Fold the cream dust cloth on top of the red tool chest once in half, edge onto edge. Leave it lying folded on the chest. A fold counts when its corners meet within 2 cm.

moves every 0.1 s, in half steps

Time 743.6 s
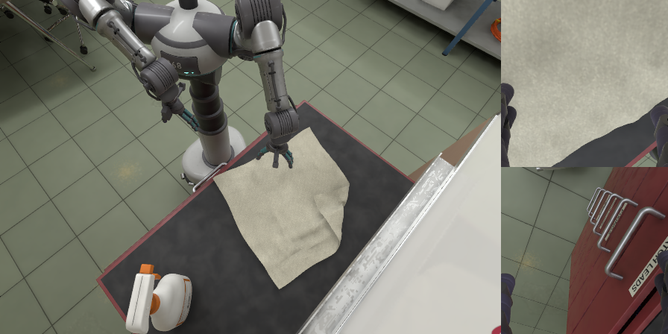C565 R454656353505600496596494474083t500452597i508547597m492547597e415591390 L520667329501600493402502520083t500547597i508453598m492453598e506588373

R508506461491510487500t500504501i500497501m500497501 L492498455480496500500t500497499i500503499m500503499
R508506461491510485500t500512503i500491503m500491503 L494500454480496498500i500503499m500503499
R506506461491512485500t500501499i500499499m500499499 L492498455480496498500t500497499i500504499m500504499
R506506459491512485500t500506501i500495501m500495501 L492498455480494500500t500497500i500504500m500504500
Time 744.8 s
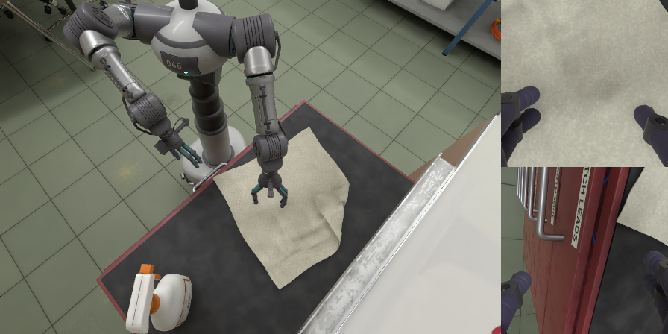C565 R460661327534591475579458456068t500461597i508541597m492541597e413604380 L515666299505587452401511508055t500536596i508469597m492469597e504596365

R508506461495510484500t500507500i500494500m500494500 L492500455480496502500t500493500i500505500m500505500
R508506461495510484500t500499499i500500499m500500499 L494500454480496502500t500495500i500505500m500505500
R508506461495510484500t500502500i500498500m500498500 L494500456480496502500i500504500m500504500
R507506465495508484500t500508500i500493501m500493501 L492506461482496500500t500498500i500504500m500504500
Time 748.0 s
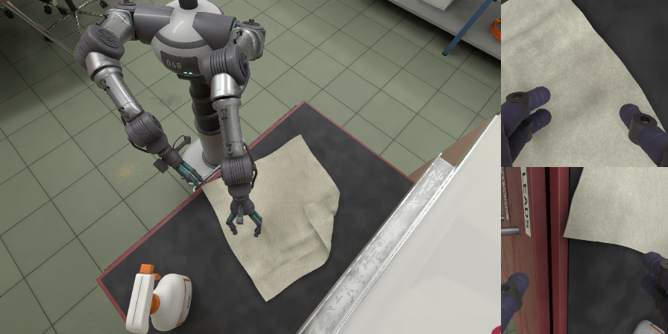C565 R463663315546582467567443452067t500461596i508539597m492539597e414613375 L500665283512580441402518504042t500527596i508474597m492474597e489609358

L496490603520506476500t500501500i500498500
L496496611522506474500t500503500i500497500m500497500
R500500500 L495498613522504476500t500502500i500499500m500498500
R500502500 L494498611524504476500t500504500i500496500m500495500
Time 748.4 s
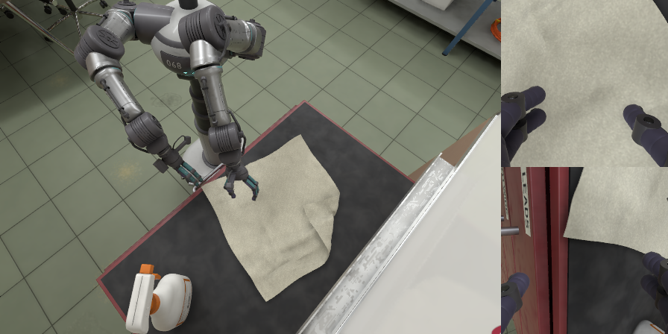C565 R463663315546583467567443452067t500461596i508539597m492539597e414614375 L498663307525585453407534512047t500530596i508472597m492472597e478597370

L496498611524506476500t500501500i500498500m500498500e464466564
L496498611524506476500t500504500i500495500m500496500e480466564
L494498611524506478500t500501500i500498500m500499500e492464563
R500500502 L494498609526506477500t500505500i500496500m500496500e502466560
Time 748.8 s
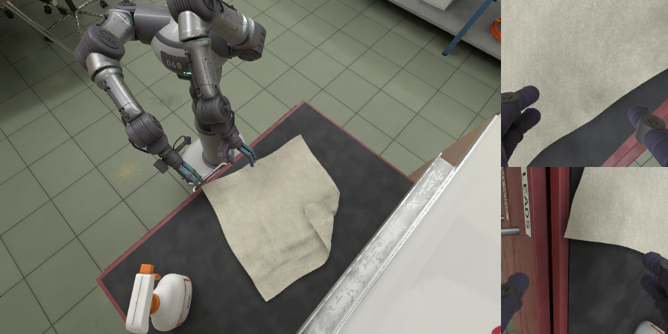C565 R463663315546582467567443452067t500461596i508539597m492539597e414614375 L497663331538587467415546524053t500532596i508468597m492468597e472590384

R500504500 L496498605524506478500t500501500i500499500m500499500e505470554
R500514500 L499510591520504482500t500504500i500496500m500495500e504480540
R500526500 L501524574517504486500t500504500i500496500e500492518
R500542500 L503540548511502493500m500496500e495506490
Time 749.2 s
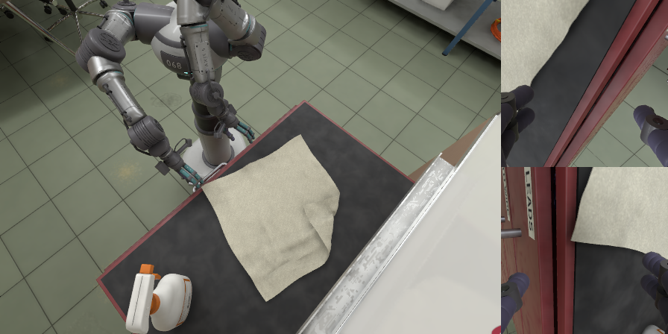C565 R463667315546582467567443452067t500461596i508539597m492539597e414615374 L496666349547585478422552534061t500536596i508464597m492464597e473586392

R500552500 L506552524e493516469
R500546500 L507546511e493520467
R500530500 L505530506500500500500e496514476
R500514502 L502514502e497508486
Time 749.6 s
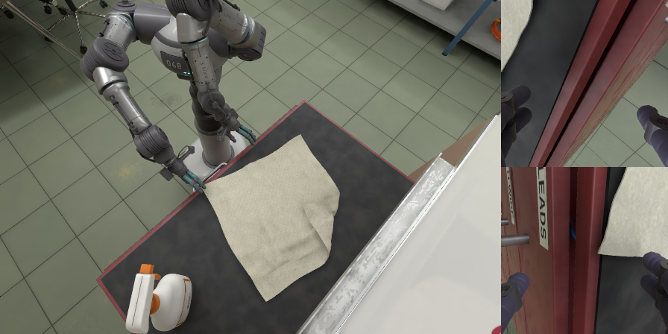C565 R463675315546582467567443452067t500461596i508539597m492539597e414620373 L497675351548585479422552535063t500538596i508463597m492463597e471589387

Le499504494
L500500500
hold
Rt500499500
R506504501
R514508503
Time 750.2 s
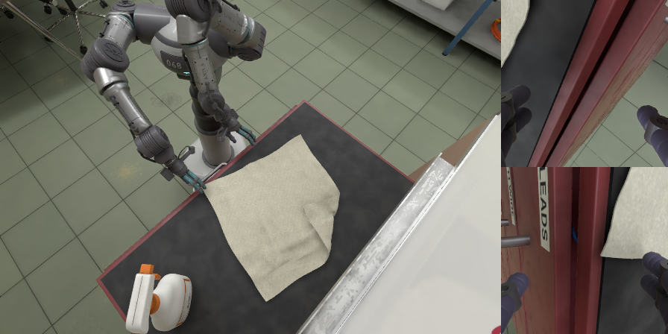C565 R463676315546582467567443452068t500460596i508539597m492539597e415620373 L497675351548585479422552534064t500538596i508463597m492463597e471589386

R522516504t500498500i500502500m500502500
R525522506500502500500t500499500
R521524506t500498500i500502500m500502500
R512522503
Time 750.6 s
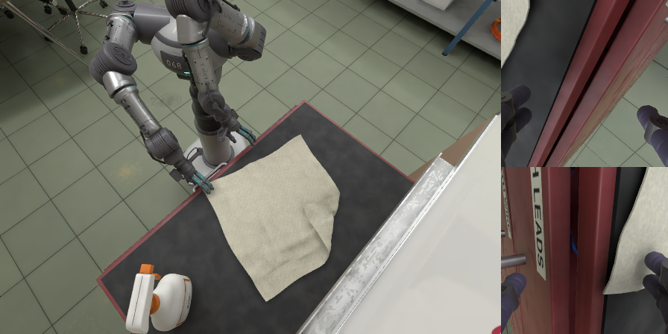C565 R468680316546583467566444451071t500458596i508541597m492541597e419623372 L497675351548585479422552534064t500538596i508463597m492463597e471589386

R506518501
R502512500t500502500i500498500m500498500
R502504500t500506501i500496501m500495501
R502500500t500502500i500497501m500497501
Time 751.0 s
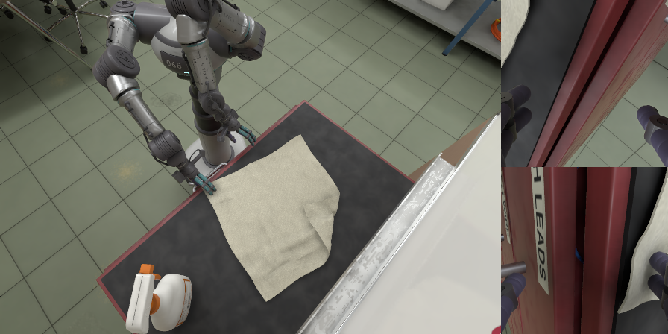C565 R469683316546582466566443451073t500458596i508543596m492543596e419625372 L497675351548585479422552534064t500538596i508463597m492463597e471589386

Rt500503500i500494501m500494501 L500500500
R498498502t500502500i500495501m500495501
R498498504t500498500i500498501m500497501
R497498506t500501500i500495501m500495501
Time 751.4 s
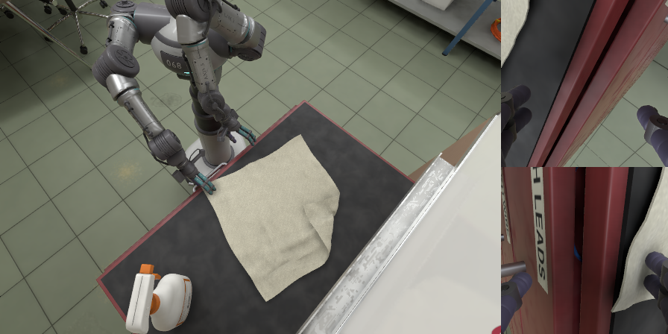C565 R469682317546582467566443451068t500462596i508541597m492541596e419624372 L497675351548585479422552534064t500538596i508463597m492463597e471589386

R497496506t500502499i500495500m500494500
R496496504t500504500i500493500m500493500
R498496504t500507500i500491500m500491500
R498496504t500509500i500494500
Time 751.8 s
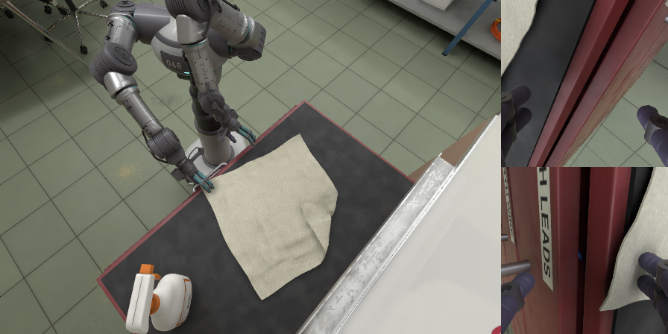C565 R468682318546582467566443451062t500464596i508537597m492537596e418622372 L497675351548585479422552534064t500538596i508463597m492463597e471589386

R496496504i500495500
R496498504t500506500i500494500m500494500
R496498504t500505500m500494500
R498498504i500495500
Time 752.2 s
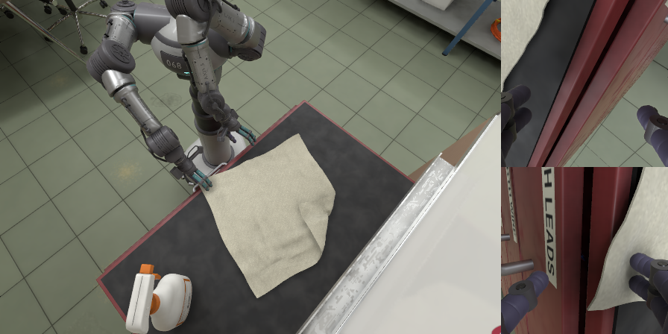C565 R467681318546582467566443451047t500473596i508531597m492531596e417621373 L497675351548585479422552534064t500538596i508463597m492463597e471589386

Rt500498500i500495500m500494500
Rt500499500i500495500
Rt500501500i500495500m500495500
Ri500495500m500495500
Ri500495500m500495500
Ri500495500
Rt500503499i500497500m500497500
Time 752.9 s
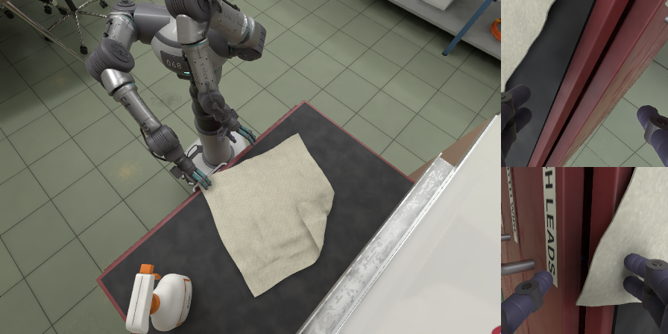C565 R467680319546582467566443451042t500475596i508528597m492528596e417621373 L497675351548585479422552534064t500538596i508463597m492463597e471589386

R498500502t500501500i500499500m500499500
Rt500503500i500496500m500496500
R498498502t500504500i500492500m500495500
R500498500t500504500i500490500
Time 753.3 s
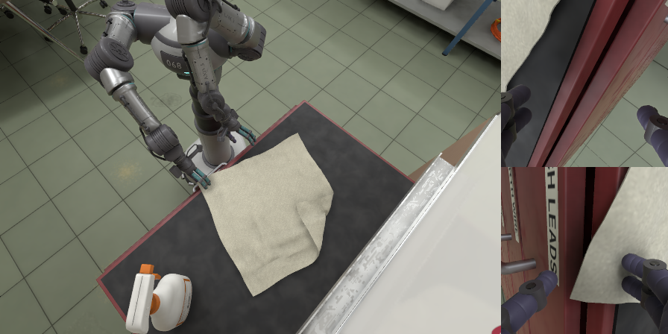C565 R467680319546582467566443451036t500479596i508526597m492527596e417620373 L497675351548585479422552534064t500538596i508463597m492463597e471589386

R502498498t500505500i500493500m500493500
R506498497t500504500m500491500
R506498497t500505500i500493500m500488500
R506498497t500504500i500495500
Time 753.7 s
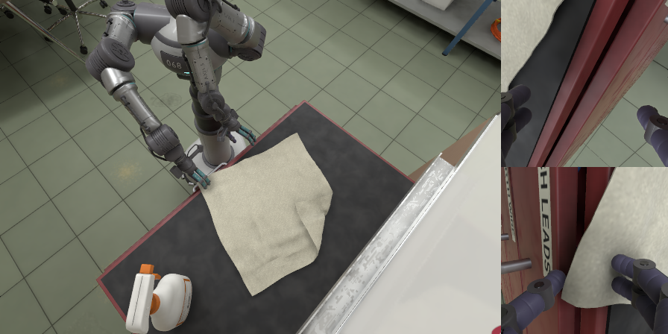C565 R468679318546582466566443451025t500484596i508520597m492520597e418620373 L497675351548585479422552534064t500538596i508463597m492463597e471589386

Rt500505500i500493500m500494500
R504500500t500504500m500494500
R504498500t500505500i500493500m500492500
R502498502t500504500i500494500m500494500
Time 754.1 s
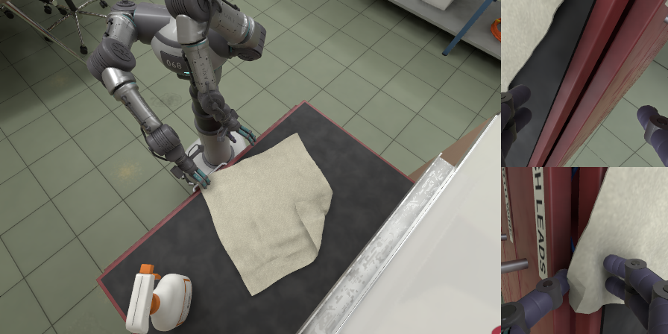C565 R468679318546582467566443451016t500489596i508516597m492517598e418620373 L497675351548585479422552534064t500538596i508463597m492463597e471589386

R500496504t500505500i500494499m500494499
R498496504t500505500i500494499m500493499
R498494502t500505500i500494500m500493499
Rt500505500m500495500
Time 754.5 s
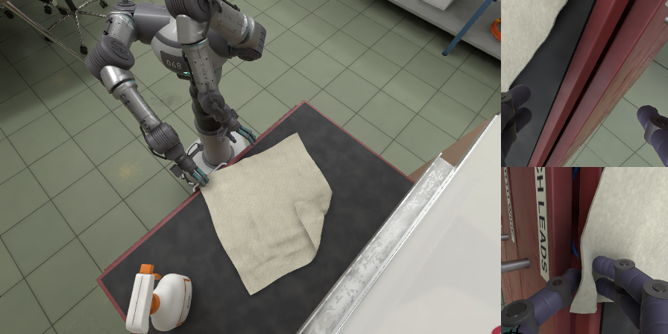C565 R468678319546583467566444451004t500494596i508510597m492510597e418619373 L497675351548585479422552534064t500538596i508463597m492463597e471589386

R498496502t500505500i500496500m500495500
Rt500505500i500495500m500495500
R498498502t500505500i500494500m500495500
R498498502m500494500
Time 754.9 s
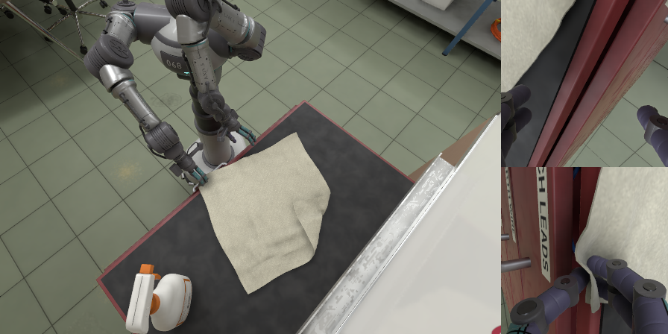C565 R468677319546583467566444451000t500498597i508507598m492507598e417618373 L497675351548585479422552534064t500538596i508463597m492463597e471589386

Ri500493499m500493499
R500498500t500503499i500492499m500492499
Ri500491498m500491498
Rt500510495i500492496m500492496
Rt500516492i500488494m500488494
Rt500520489i500486492m500485492
Rt500519489
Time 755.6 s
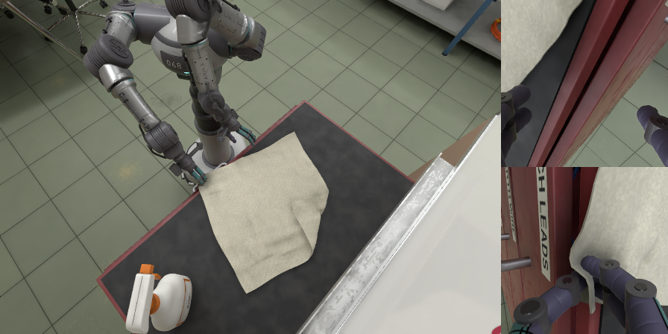C565 R468677319546583467566444451000t500499597i508503598m492505598e417618373 L497675351548585479422552534064t500538596i508463597m492463597e471589386

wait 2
R496500496498502500500
R489500491496504498500
R482498482495504494500
R477498474493506493500
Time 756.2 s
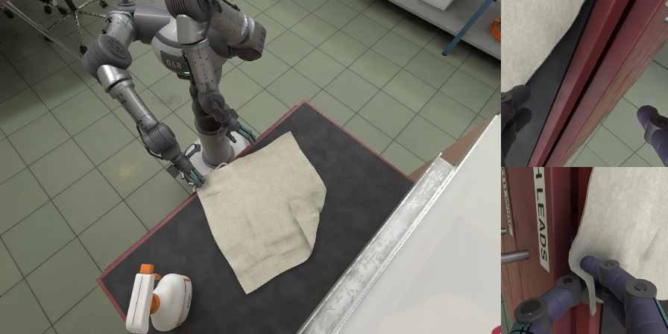C565 R466677317546581464564441451000t500499597i508503598m492505598e416619373 L497675351548585479422552534064t500538596i508463597m492463597e471589386

R473498470491508493500
R473498470491508493500
R473498468493506491500
R473498468493506491500
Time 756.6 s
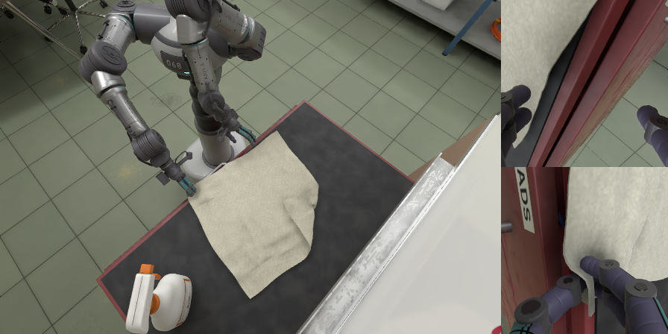C565 R460677310549576457558435451000t500499597i508503598m492505598e412623372 L497675351548585479422552534064t500538596i508463597m492463597e471589386

R473496468491508491500
R473496470491508491500
R473498470491506491500
R473500472493506491500
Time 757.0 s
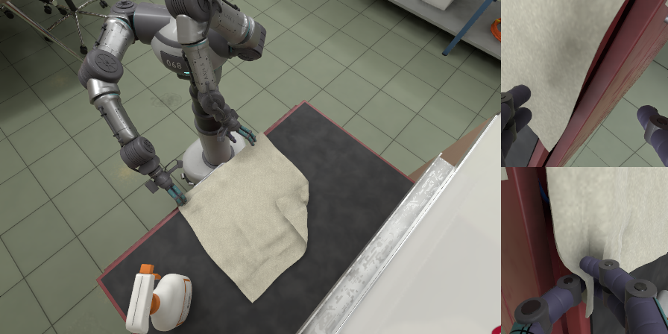C565 R454676303552569450551428452000t500499597i508503598m492505598e408628371 L497675351548585479422552534064t500538596i508463597m492463597e471589386

R480498478495506492500
R487498485496504496500
hold
R498500498
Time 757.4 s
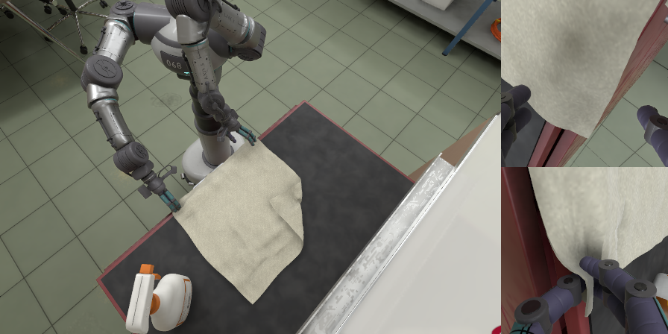C565 R451676300553566447547425453000t500499597i508503598m492505598e407631371 L497675351548585479422552534064t500538596i508463597m492463597e471589386

hold
hold
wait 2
R502498502
hold
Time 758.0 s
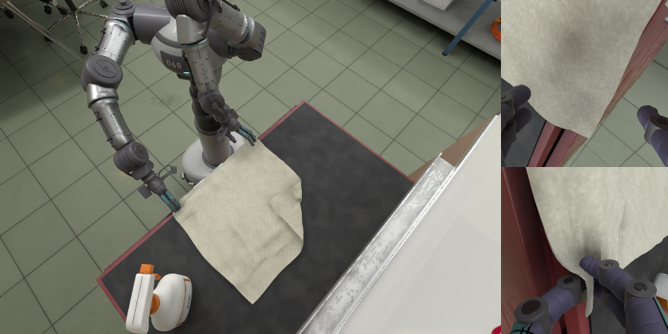C565 R451676300553566447547425453000t500499597i508503598m492505598e407631371 L497675351548585479422552534064t500538596i508463597m492463597e471589386

hold
hold
L495504494500500496500t500499500m500501500e499506492
L491510489497502492500t500498500i500501500e498510484
L490510481495502490500t500496500e494514480
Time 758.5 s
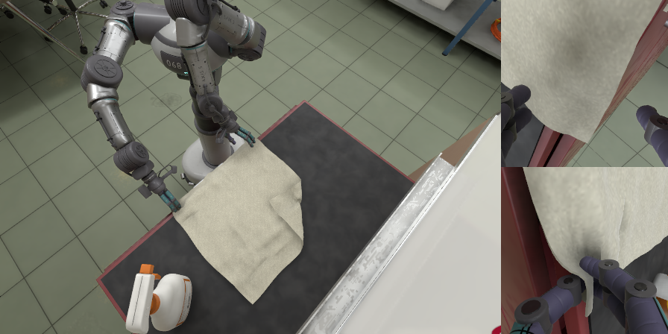C565 R451676300553566447547425453000t500499597i508503598m492505598e407631371 L496676350550584478424555534063t500537596i508463597m492463597e471590384

L492510477493502491500t500492500i500505500m500505500e492516481
L496508476495502492500t500498500i500502500m500503500e496514480
L502504480497500494500t500498500i500504500m500505500e502510484
L511502487i500504500m500504500e509506485
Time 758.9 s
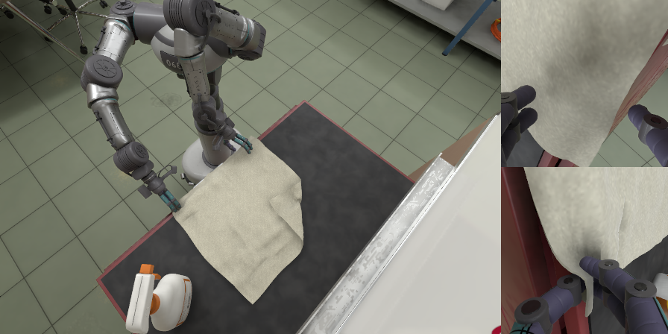C565 R451676300553566447547425453000t500499597i508503598m492505598e407631371 L496678345555580475427560533055t500533596i508466597m492467597e470593380

L515502493t500499500i500504500m500505500e511502489
L516502500t500498500i500504500m500504500e507500493
L517502510t500497500i500504500m500505500e504498498
L518500516t500497500i500505500m500505500e500496502
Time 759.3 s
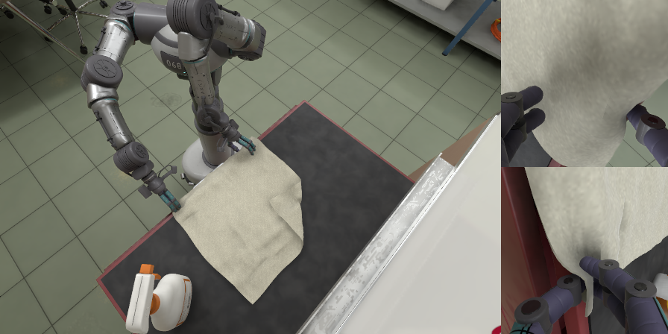C565 R451676300553566447547425453000t500499597i508503598m492505598e407631371 L499678345555580475427560533049t500531596i508471597m492472597e472593379

L516500519t500496500i500505500m500505500e500496504
L514498517i500505500m500505500e501496506
L509498513t500495500i500505500m500505500e503496506
L507496511t500495500i500505500m500505500e504496504
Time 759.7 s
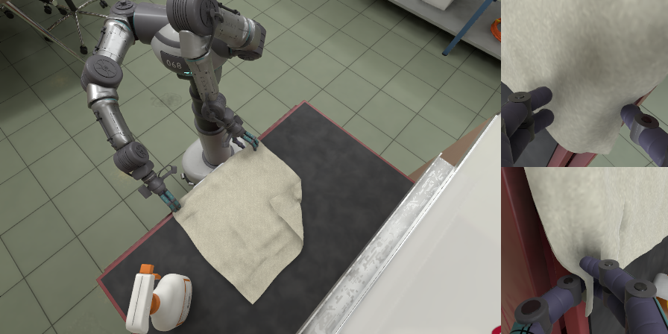C565 R451676300553566447547425453000t500499597i508503598m492505598e407631371 L502678348555580475427560533039t500527596i508476597m492477597e472592380

L505496510t500494500i500505500m500505500e508494501
L503496508t500495500i500505500m500505500e510494499
L501496506t500495500i500506500m500505500e510494499
L500496504t500495500i500506500m500505500e510494499
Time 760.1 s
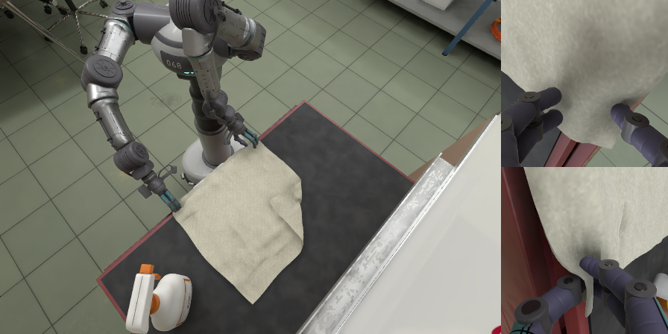C565 R451676300553566447547425453000t500499597i508503598m492505598e407631371 L503677350555580475427560533029t500522596i508481597m492482597e474591380

L498496504t500495500i500506500m500505500e512494499
L498496504t500495500i500506500m500505500e512494499
L500498504t500495500i500506500m500505500e512496497
L500498504t500495500i500505500m500505500e512496495
